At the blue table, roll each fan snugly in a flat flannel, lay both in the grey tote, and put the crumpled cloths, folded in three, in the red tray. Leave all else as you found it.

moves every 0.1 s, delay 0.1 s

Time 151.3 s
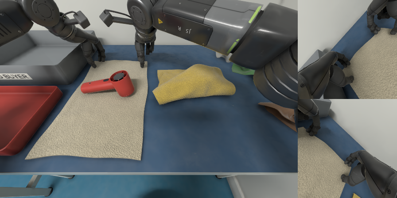C548 R493559357500600500489500599036t515522624i524572625m506572625r490540566l478539560e558519281 L446559357501600500473500404036t515479625i524427625m506428626r490460566l479461560e398525267 E500520

R501503499 L501503498t500500499
R501504499 Lm501500499
L501503499i500501500
hold
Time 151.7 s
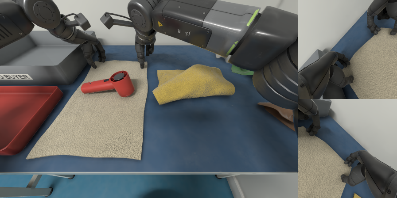C548 R493560357499600500489500599036t515521624i524572625m506572625r490540566l478539560e558519282 L446559357501600501473501404036t515479624i524427625m506427625r490460566l479461560e398526267 E500520

Li500501500
Lt500495500i500503500m500502500r500500499l500500499
Rt500500501 Lt501491499i500505499m499504499r500500497l501500497
Lt501488498i499506499m499505499
R501503498t500505500i500495500m500496500 Lt502480495i499511498m499509498r500500497l501500497
R501503497t500506500 L500502497t503472490i498516496m500514496r500500497l500500497
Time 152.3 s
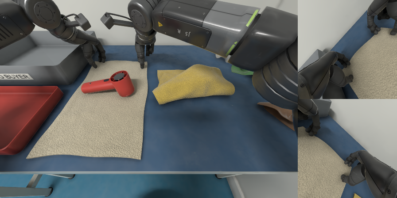C548 R493560357499600500489500599036t515522625i524572625m506572625r490540566l478539560e558520282 L446560357501600501473501404030t515474624i524428625m506430624r490460564l479461558e398526267 E500520

R501503495m500495500 L500502495t503473489i498518495m500514495r500500497
R501502494t500502500i500494500m500495500 L499502494t502483493i498516496m500511496r500500497l500499498
R501502494i500494500m500495500 L499501494t501492498i499512497m500507498r500500497l501499498
R501502495i499493500m500495500 L499500494i499512497m500506499l501499498
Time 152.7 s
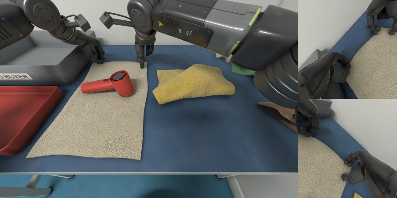C548 R493559356499600500489500599030t515525625i524570626m506569625r490540566l478539560e558519281 L446560356501600501473501404000t518447614i522439623m506444620r490460560l479460555e397526267 E500520

R501499499500500500500i499496499m500495500 L501499499500500500500t497518509i501493502m500495505r500500506l500501506
Rt500498500m500494500 L501499501t497515509m500496505
Rm500494500 Lt497512507m500498504
Rm500494500 Lt499501502m500501502
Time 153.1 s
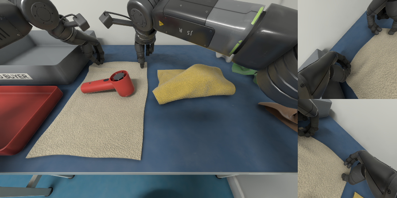C548 R493559356499600501489499599025t515525625i524567626m507564626r490540566l478539560e559519281 L446559356501600501473501404001t516457622i523439624m506444623r490460564l479461558e397526266 E500520

Rm500494499 Lt499498501m500503501
Rm500493499 Lm500504501
Rm500493499 Lt499496500m500504500
Rm500494500 Lt500496500m500506500
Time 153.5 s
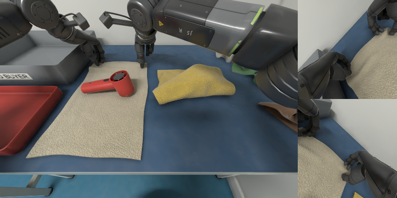C548 R493559356499600500489499599022t515525624i524566625m507558626r490540566l478539560e559519281 L446559356501600501473501404003t515458624i523434625m506446626r490460566l479461560e397526266 E500520

Rm499494499 Lt500496500m500501499
Rm499493499 Lt501494498i500503500m500505498l500500499
Rm499493499 L501501498t500499498i500502499m500501498
Rt500502500m500498499 L501499498t500512500i500497500m500490500
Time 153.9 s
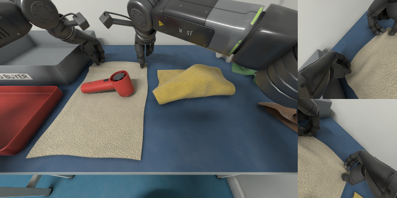C548 R493559356499600500489499599019t515525624i524565625m506553626r490540566l478539560e559519281 L446559356501600501473501404000t515454625i523433625m506447626r490460566l479461560e397526266 E500520

Rt501517496i499493498m499493495r500500498l500501499 L501497498500500501500t499526501i500491500m500480500
Rt503529491i498487496m499487492r500500497l501500497 L501494498t499527501i500490501m500483500l500500501
Rt504534485i498484494m498484490l501501497 L501493498t499524499i500491500m500480500
Rt503527488i499488496r500500497 L501494498t500511499i500496500m500491500
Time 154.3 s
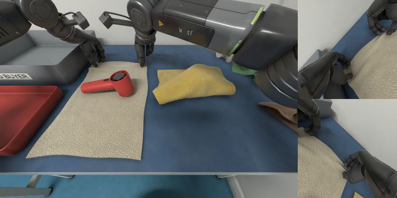C548 R493559355500600500489500599003t515535622i523559623m505548624r490540565l479539559e559519281 L446558355501600501473501404030t515474625i524427625m506431625r490460566l478461559e397525266 E500520

Rr500500497l501501497 L500496497501500501500t500503500i500499500m500496500
Rt502524489m498484492 L500498496
Rt502525488i498491497m498483491r500500497l500500498 L499499496502500500500t500498500
Rt502526488i498490497r500500497l500500498 L499499496t500499500
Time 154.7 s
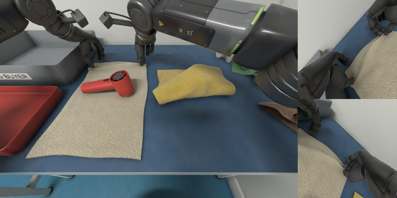C548 R493559355500600500489500599000t517539622i523554622m506548624r490540561l479540555e559519281 L446557355500600502473502404046t515484624i524423626m506423625r490460566l478461560e397525266 E500520

Rt502527487i498489496m497483490l500500498 L499500496
Rt502528487r500501497l500501498
Rt502528486i498489495
Rt502529486l500501499
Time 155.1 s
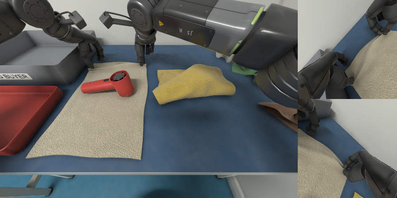C548 R493559356500600500489500599000t517539622i523553623m506547625r490540558l479540553e559519281 L445557354500600503473503404044t515483624i523423626m506423625r490460566l478461560e395525264 E500520

Rr499501499l500501499
hold
Ri497488495m497483489r499502499
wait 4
L501501496
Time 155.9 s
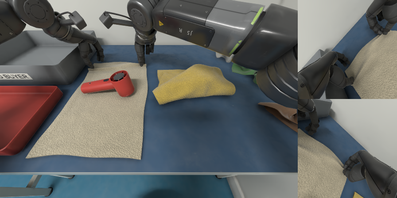C548 R493559356499600500489500599000t517539623i522553624m506547625r490543556l478542551e559519281 L445557354500600503473503404044t515483624i523423626m506423625r490460566l478461560e395525265 E500520

L501503492
L501504490
L500504490
L501504493
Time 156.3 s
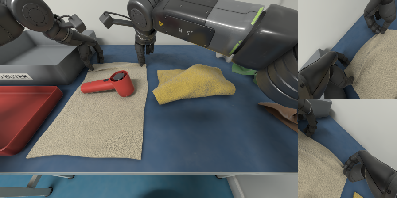C548 R493559356499600500489500599000t517539623i522553624m506547625r490543556l478542551e559519281 L445558352500600503473503404042t515480624i523423626m506423625r490460566l478461560e394526263 E500520

Lt500505501
L501503498t500507501
Lt501509501
Lt501510501
L501504498t501511501
Lt501512502
Lt502513502
Lt502514502
Lt502515501
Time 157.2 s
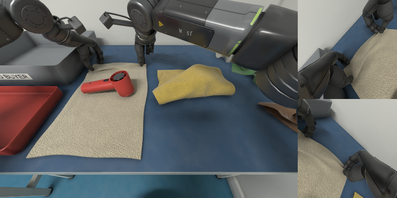C548 R493559356499600500489500599000t517539623i522553624m506547625r490543556l478542551e559519281 L445559351500600503473503404039t514478624i523424626m506423625r490460566l478461560e393526263 E500520

Lt502511501i500501500
L500504497t501499501i500505500m500505500
L500504495t501497500
L500503494t501497500i500505500m500505500
L500503495t501497500i500506500m500505500
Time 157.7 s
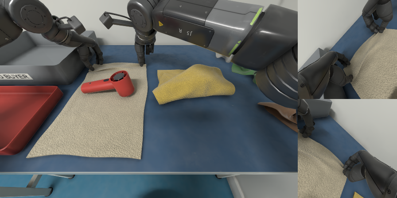C548 R493559356499600500489500599000t517539623i522553624m506547625r490543556l478542551e559519281 L445559350500600503473503404031t514474624i523428626m506428625r490460566l478461560e393526263 E500520

L500503496t501498501i500506500m500505500
L500503495i500506500m500505500
L500503495t501498501i500506500m500505500
L500503495t501498500i500506499m500505500
